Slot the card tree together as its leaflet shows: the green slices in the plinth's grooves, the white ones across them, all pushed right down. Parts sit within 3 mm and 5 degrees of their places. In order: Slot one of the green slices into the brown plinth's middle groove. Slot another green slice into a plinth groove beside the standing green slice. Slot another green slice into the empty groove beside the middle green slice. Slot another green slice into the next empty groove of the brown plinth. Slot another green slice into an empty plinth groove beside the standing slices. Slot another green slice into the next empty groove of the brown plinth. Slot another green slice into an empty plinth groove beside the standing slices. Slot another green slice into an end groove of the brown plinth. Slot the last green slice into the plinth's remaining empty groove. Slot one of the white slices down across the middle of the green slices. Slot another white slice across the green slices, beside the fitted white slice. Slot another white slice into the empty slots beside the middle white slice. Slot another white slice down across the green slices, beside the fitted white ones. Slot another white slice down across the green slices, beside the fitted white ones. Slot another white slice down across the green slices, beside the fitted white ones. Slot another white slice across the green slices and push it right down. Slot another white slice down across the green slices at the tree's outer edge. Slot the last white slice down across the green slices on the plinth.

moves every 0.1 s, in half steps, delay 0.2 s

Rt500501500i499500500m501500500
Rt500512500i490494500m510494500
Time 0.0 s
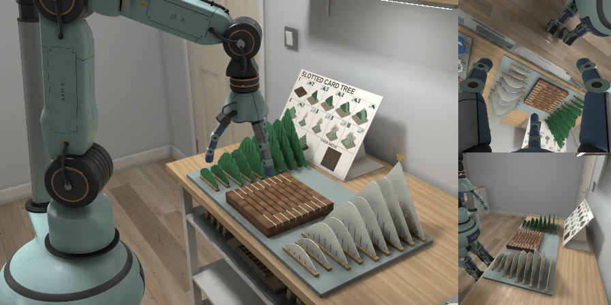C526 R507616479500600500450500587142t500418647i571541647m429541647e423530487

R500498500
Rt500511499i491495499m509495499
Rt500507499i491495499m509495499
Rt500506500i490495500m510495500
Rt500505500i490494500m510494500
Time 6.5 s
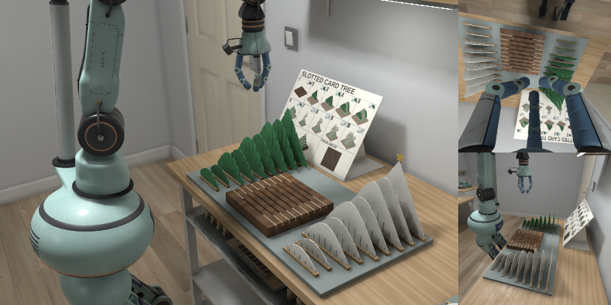C526 R516605572500600499491501600019t500482647i515508646m485508646e433532553

R531524571500538498500
R530526568500536500500
R530530568502536500500
R530530566502536498500
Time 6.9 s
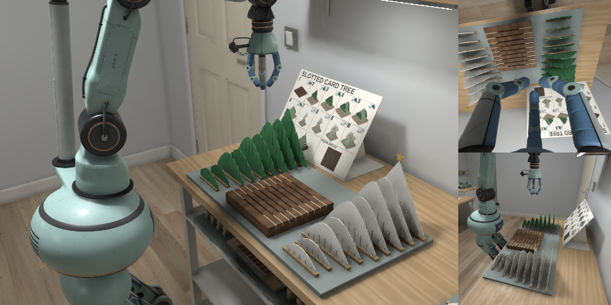C526 R523610588500600499519502598019t500482647i515508646m485508646e443536558

R530532566500536498500
R530532566500536498500
R531534569500536500500
R531534569502536500500
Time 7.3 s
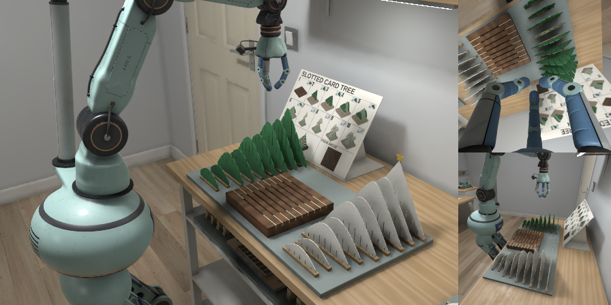C526 R530617603500600499545501589019t500482647i515508646m485508646e453542566

R531536571502536498500
R533538573500536498500
R536544576500536498500
R536550576500536498500
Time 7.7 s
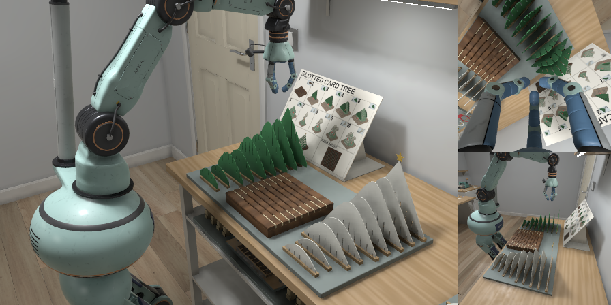C526 R537625618500600499568501573019t500482647i515508646m485508646e463552575

R530554566502532500500
R525552553502524500500
R517546535500516498500
R508538518500512498500
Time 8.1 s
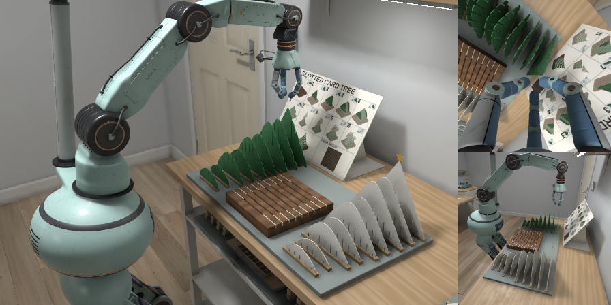C526 R544636633499600499583501555019t500482647i515508646m485508646e472566585

R503522505
hold
hold
hold
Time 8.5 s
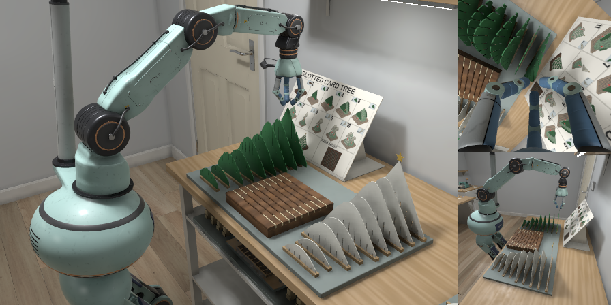C526 R545642635500600499586501551019t500482647i515508646m485508646e474569587

R500520500
R500538500502500498500t500505500i496498500m504498500
R502544498
R502538498t500505500i496498500m504498500
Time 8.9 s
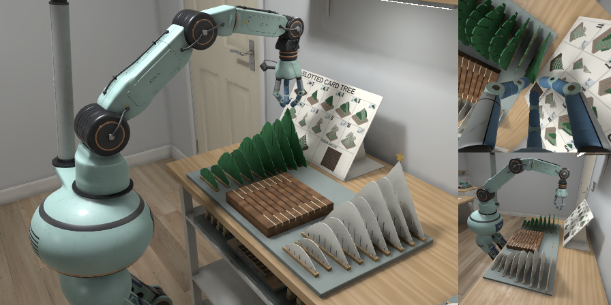C526 R545646635500600500586500551018t500483647i515508647m485508647e474569587

R500524500t500505500i495498500m505498500
Rt500505500i496498500m504498500
Rt500505500i495498500m505498500
Rt500501500i495497500m505497500
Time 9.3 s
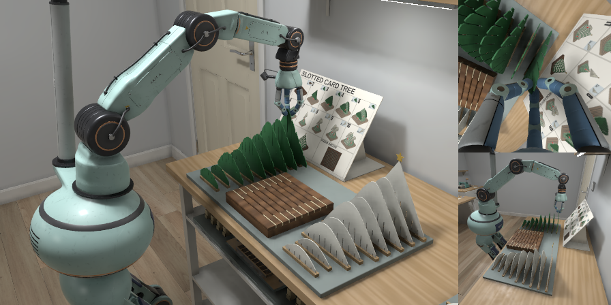C526 R545651635500600500586499551007t500489647i510506647m490506647e475570587

Rt500500499i495497499m500500499
R500498500t500506497i494496496m505496496
R502484498t500516492i485491489m515490489
R503470495t500523486i476485479m525485480
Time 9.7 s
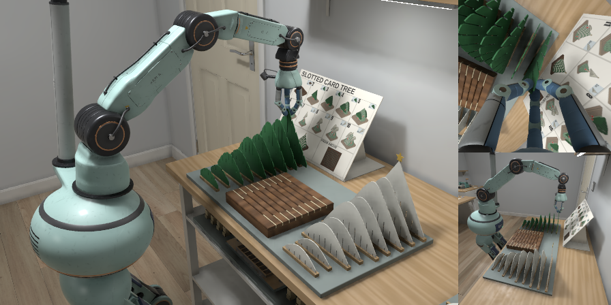C526 R545651635501600500586499551003t500489647i506505647m492505647e474570587

R516460475t500524485i474484477m527484478
R529456453
R540454433i475484478
R544454422
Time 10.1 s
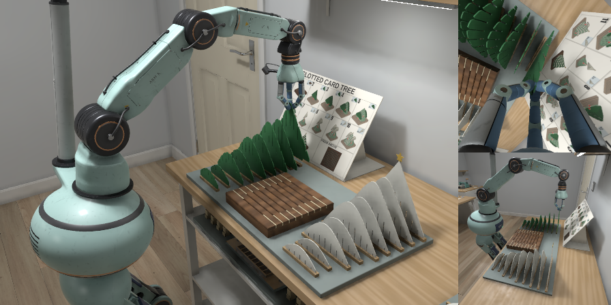C526 R548643630501600500586499551000t500492646i505504645m494504645e475568584

R546454414500500502500
R543456409
R534460405
R524464403
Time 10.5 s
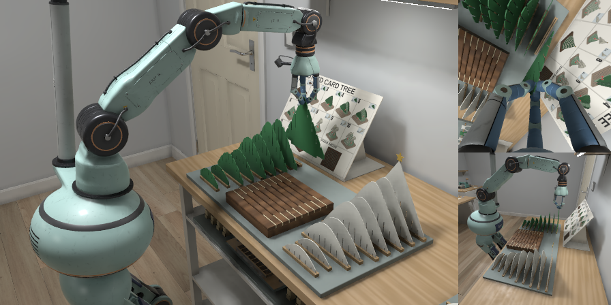C526 R558633612500600500586500551000t500492646i505504645m494504645e479567576

R504474400498500502500
R484482400
R460494405498500502500
R444506413
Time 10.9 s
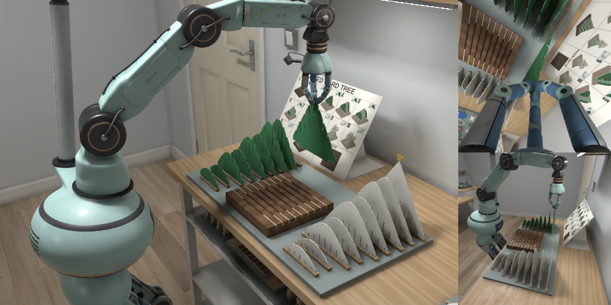C526 R559627590499600500586501551000t500492646i505504645m494504645e476560566

R432516419498500502500
R429522426
R428528428
R430530431
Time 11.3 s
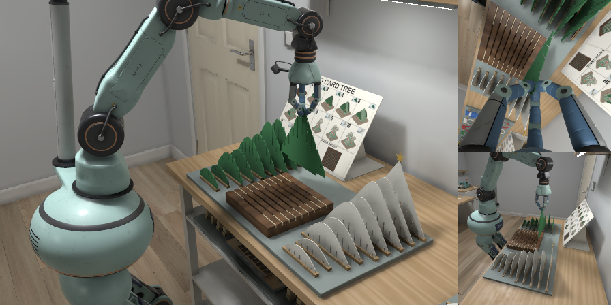C526 R545630572499600499586502551000t500492646i505504645m494504645e463547558

R440528441497502503500
R455528455
R470528469
R480524479
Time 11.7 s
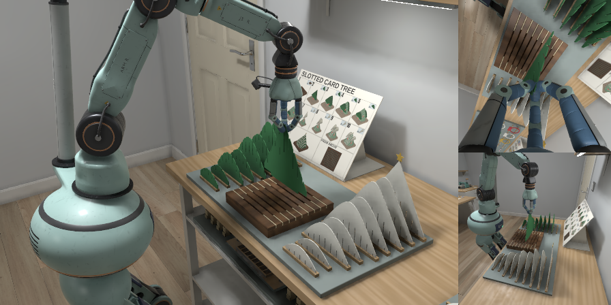C526 R532637559498600498586503550000t500492646i505504645m494504645e454540553

R490514490
hold
hold
R502510502500498500500
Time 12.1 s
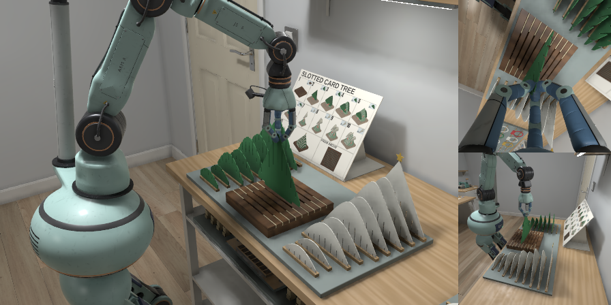C526 R529640556497600498586503550000t500492646i505504645m494504645e453540553

R503520503500496500500
R502522500
R500518500
R496514499500500498500
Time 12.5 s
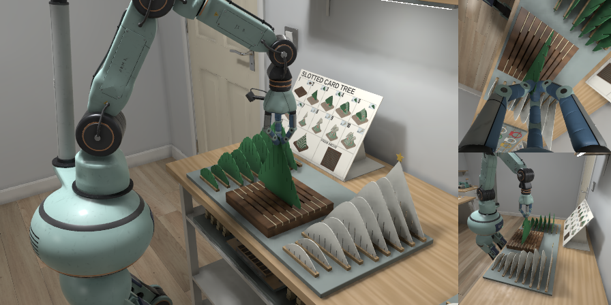C526 R530643556497600498585503552000t500492646i505504645m494504645e455541553

R494512499501498496500
hold
R498502500
hold
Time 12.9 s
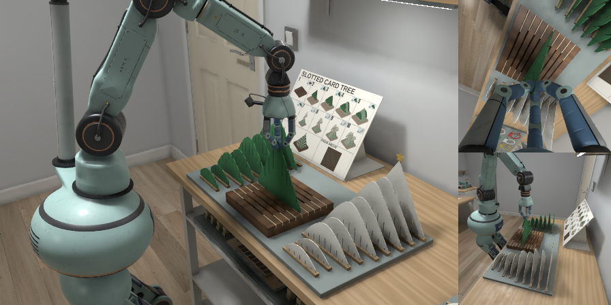C526 R529646556499600498585502552000t500493646i505504645m494504645e454541553

hold
Rt500512494i486491491m514491491
Rt500501500i499500500m501500500
Rt500498500i502501500m498501500
Rt500496500i503502500m497502500
Rt500494499i505502499m496502499
Rt500494499i505502500m495502500
Rt500496500i505501501m496501501
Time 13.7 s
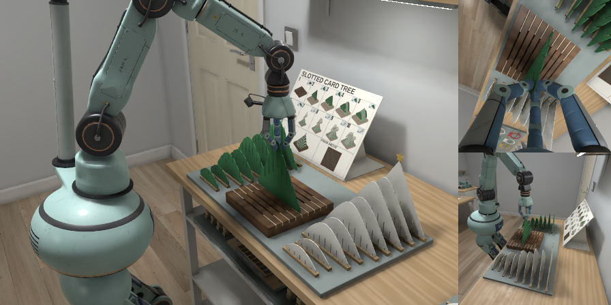C526 R529646556499600498585502552005t500489647i507506646m492506646e454541553

Rt500499500
Rm498500501
hold
Ri501500500
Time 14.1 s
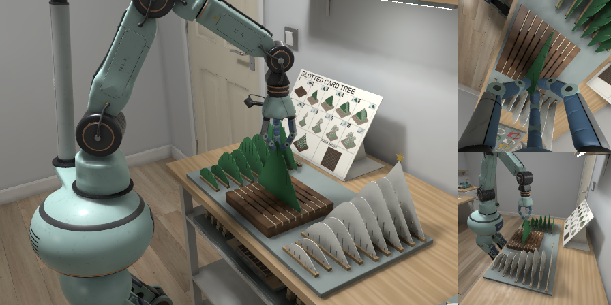C526 R529646556499600498585502552014t500485646i512508647m487507647e454541553

hold
R500492500
R500480500
R500470500
R500466500
R500462510t500498500i502501500m498501500
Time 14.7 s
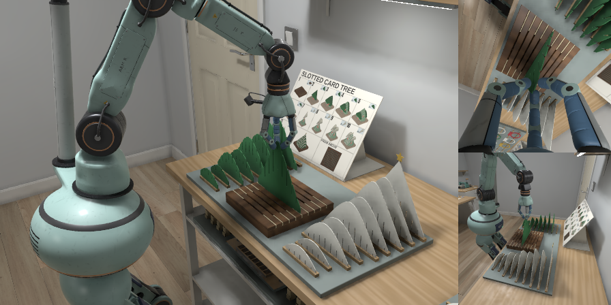C526 R529643556499600498585502552015t500485646i513508647m487507647e453540553

R500458527
R501462551
R500474580500502500500m499501500
R498490598
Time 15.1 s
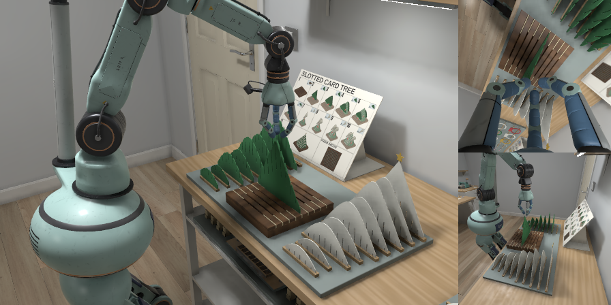C526 R529634560499600498585502552018t500483646i515508647m486508647e450538554

R497500602502500500500
R499504602
R499508604502502498500
R499516602
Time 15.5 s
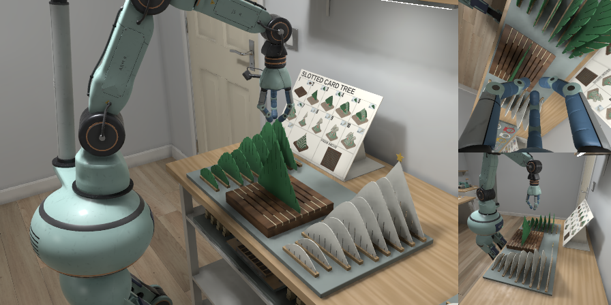C526 R529632581499600498585502552019t500483646i515509647m485509647e452540560

R500522600
R498528600
R496532598504500499500
R496538589
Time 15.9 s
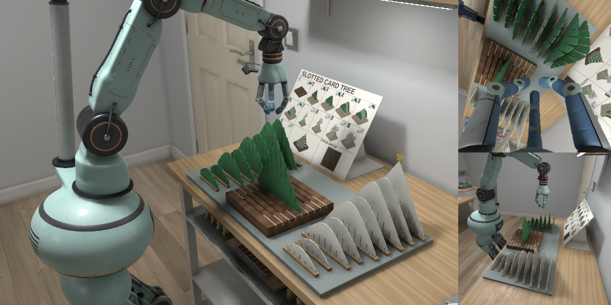C526 R529636604500600499586501551019t500483646i515509647m485509647e457545569

R495540577
R498540555
R499538533
R499528514
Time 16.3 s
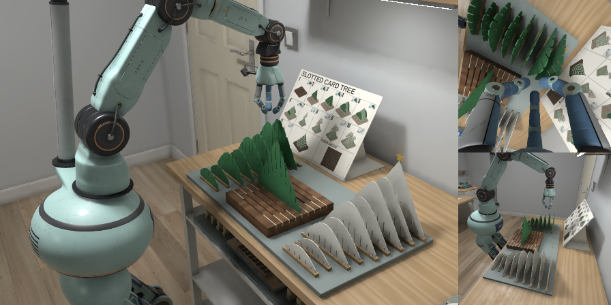C526 R528644622500600500586500551019t500483646i515509647m485509647e461551578

R499512504
hold
hold
R500500500500502500500
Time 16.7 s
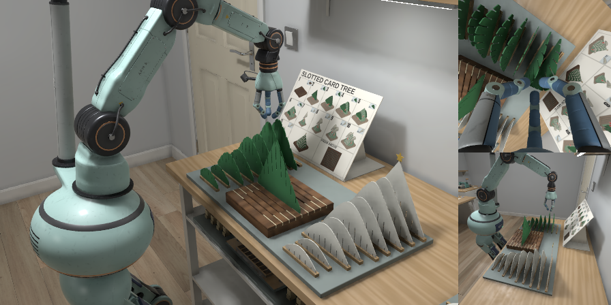C526 R528649625500600500586500551019t500483646i515509647m485509647e462553579

hold
hold
R500516500
R500532500t500504500i495497500m504497500
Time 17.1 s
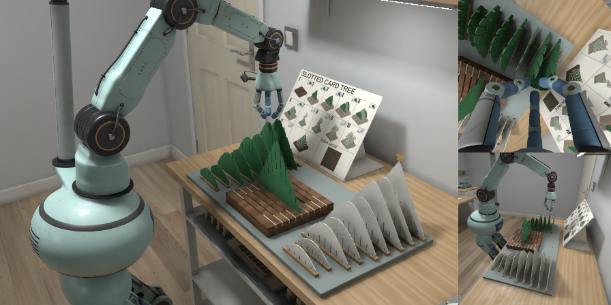C526 R528649625500600500586500550019t500483646i515509647m485509647e462553579

R502538500
R502530500t500504500m504497500
R500518500t500504501i495497500m505497500
Rt500504501i495497500m505498500
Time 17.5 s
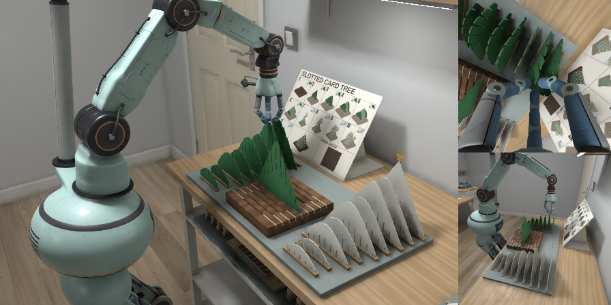C526 R528655625500600500586500550012t500486646i512507647m488507647e464555580

Rt500505500i495497500m505498500
Rt500501499m505497499
Rt500505497i494496496m505496496
R500498500t500514492i483490488m515490489
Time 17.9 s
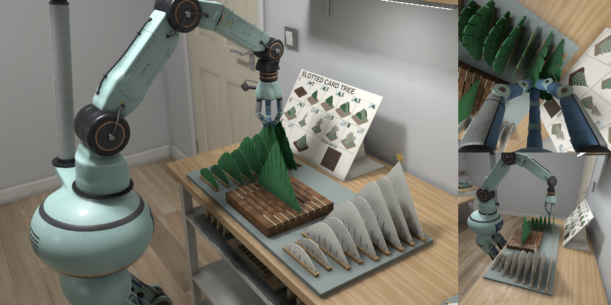C526 R528657625500600500586500550004t500489647i508505648m492505647e464555580

R500484500t500522487i475485479m524486481
R500464500t500524485i473484477m527485477
R500442498m526485478
R498422498t500522486
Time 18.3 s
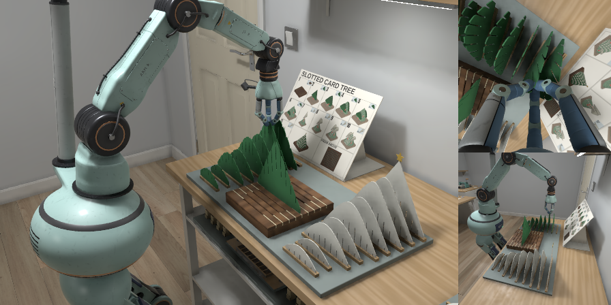C526 R528654625500600500586500550000t500491646i505504646m494504646e463554580

R495408493i474484477
R492402488
R485404478
R475416466
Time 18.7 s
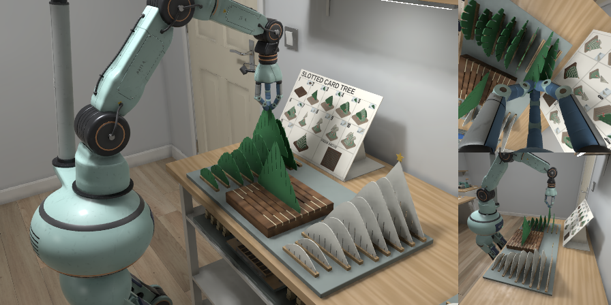C526 R527637624500600501586499550000t500492646i505504646m495504645e458548576

R463442446500500500500
R452466432
R442484423
R441494419
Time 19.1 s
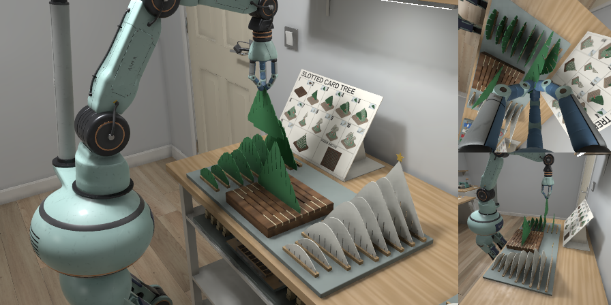C526 R521621615501600501586499550000t500492646i505504646m495504645e447540566

R445500416
R453506411498498500500
R470514405
R490522401
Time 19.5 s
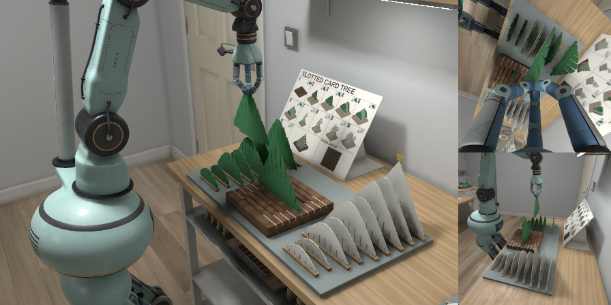C526 R508620597501600501586498551000t500492646i505504646m495504645e432533556

R511530406
R529536410
R540542415
R547546420
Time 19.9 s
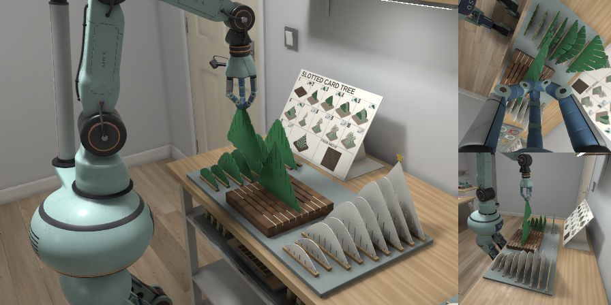C526 R507625576501600501586498551000t500492646i505504646m495504645e430532552

R549548429
R549550437
R542550452
R530546466
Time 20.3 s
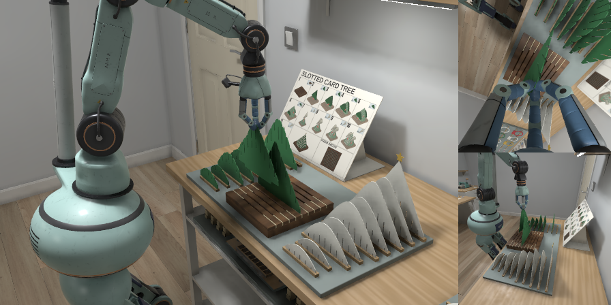C526 R517635559501600501586499551000t500492646i505504646m495504645e441535552

R519538482
R510530492500500498500
R505518497
hold
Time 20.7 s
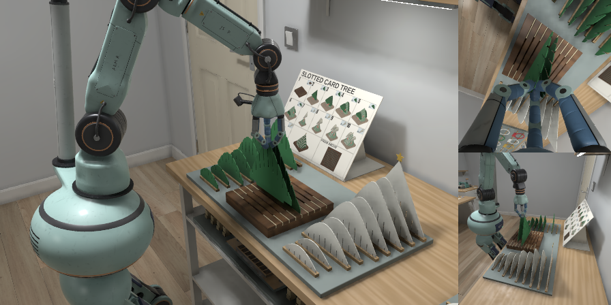C526 R523645552501600501586499551000t500492646i505504646m495504645e448537551

hold
hold
R502506502
R503512505500502500500
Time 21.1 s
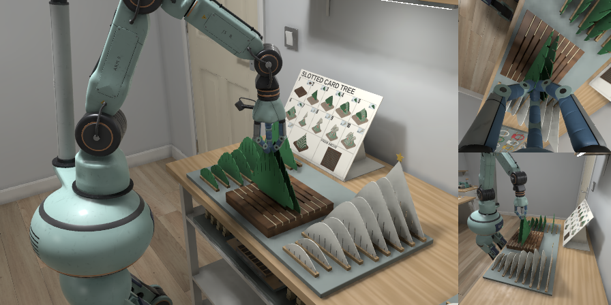C526 R523646552501600501586498551000t500492646i505504646m495504645e449538551

R503516503
R502516500500500498500
R500512500504500491500
R498506500510500482500
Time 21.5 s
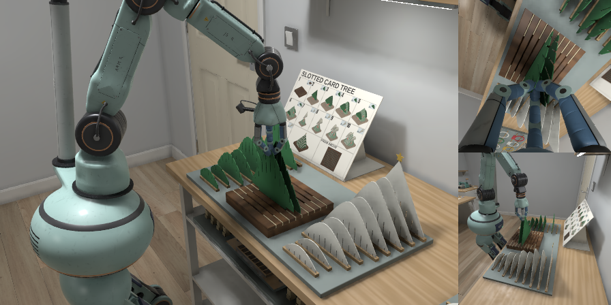C526 R524649553502600501586498551000t500492646i505504646m495504645e450538552

R498504498516500477500
R500504498516500475500
R500504500514498476500
R500502498510500482500
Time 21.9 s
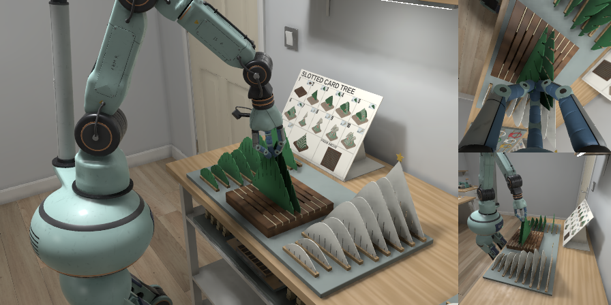C526 R524651553517598511584480550000t500492646i505504646m495504645e445536550

R500502498506500491500
hold
hold
hold
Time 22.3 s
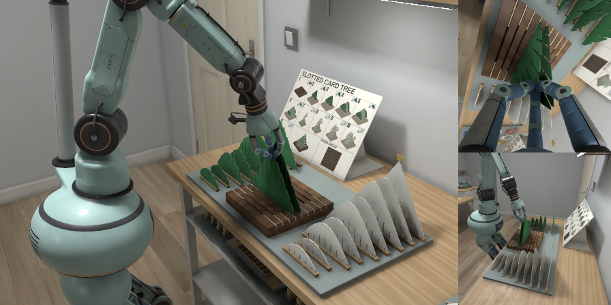C526 R524651553525596515582471549000t500492645i505504646m495504646e443535550

hold
hold
hold
hold
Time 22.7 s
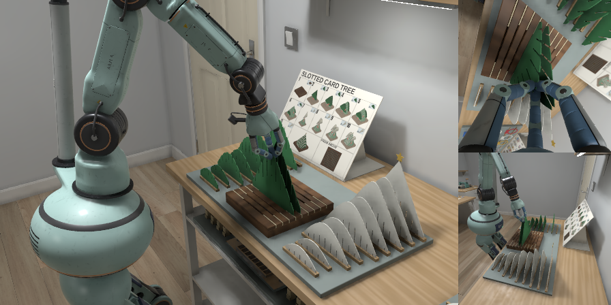C526 R524651553525596515582471549000t500492645i505504646m495504646e443535550

hold
hold
hold
Rt500520488i475484479m524485480
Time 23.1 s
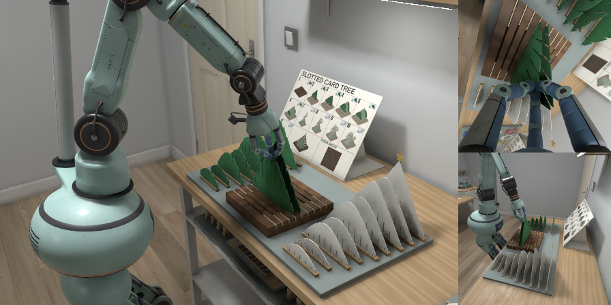C526 R524651553525596515582471549000t500492645i505504646m495504646e443535550

Rt500511493i485490488m514490489
Rt500499499i500499497m500499498
Rt500493501i508503500m492503501
Rt500492502
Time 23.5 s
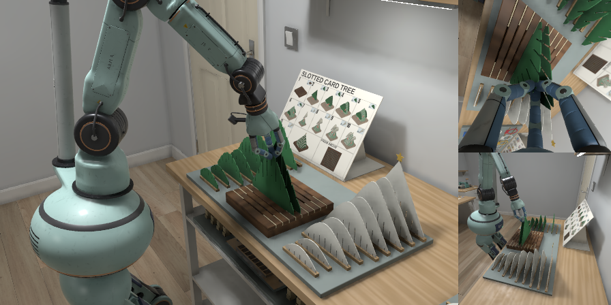C526 R524651553525596515582471549000t500491645i506505646m494505646e443535550

Rt500493501i507502501
Rt500497501
Ri501501501
Rt500501500
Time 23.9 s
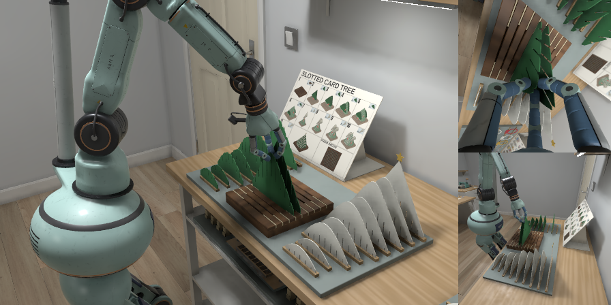C526 R524651553525596515582470549015t500483647i513507646m487507647e443535550

hold
hold
hold
R500496500
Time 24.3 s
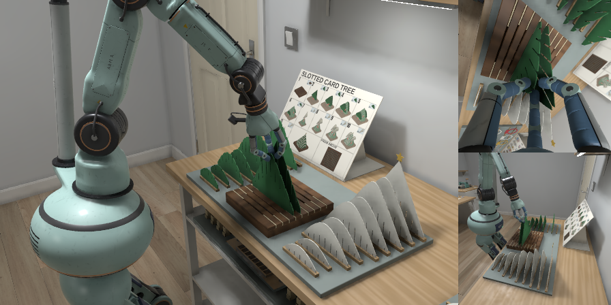C526 R524651553525596515582470549015t500484647i513508647m487508647e443535550

R500488500
R500480500
R500476500
R502466502500504500500t500498500i502501500m498501500
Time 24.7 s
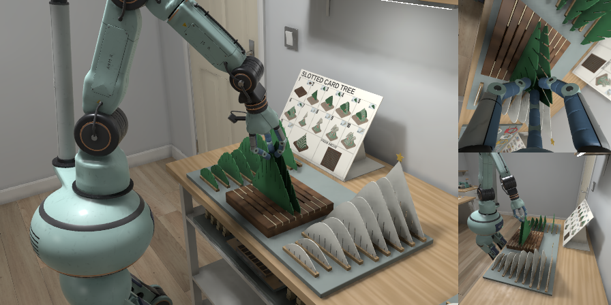C526 R524649553525596516582470549015t500484647i513508647m487508647e441534550

R502444511500510502500
R504430526497516505500
R507434549496524507500
R512446573496528507500
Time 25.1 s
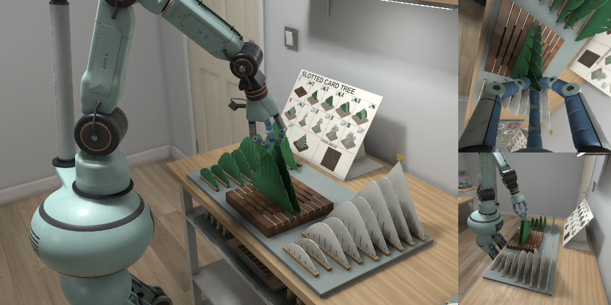C526 R525637555525596513586472543019t500482647i515509647m485508647e435533550

R515464588498532508500
R516480592498534510500
R516492592498534510500
R516500592500534510500
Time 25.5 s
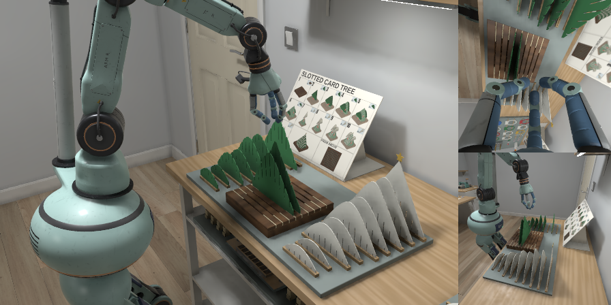C526 R527629573521598505595479523019t500482647i515509647m485509647e436533554

R515508588502534511500
R513514585502534509500
R513518585502534509500
R513522587502534509500
